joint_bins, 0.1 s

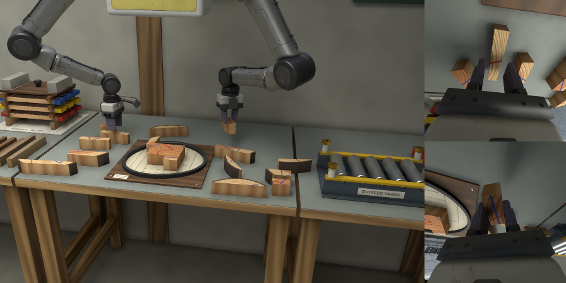R joints -21 35 -36 119 13 -80 18, 175 -214 926, 0 0 -100, 45 -89 0, 30. L joints -13 48 -56 111 15 -63 -34, 138 255 879, 0 -1 -100, -100 9 0, 37. Torso joints 631. Base. Camera -1248 -352 1454, 91 13 -40, 15 -99 2

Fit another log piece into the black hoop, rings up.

126 125 115 129 116 127 121 60 128 128 128 128 128 128 128 101 128 128 128 128
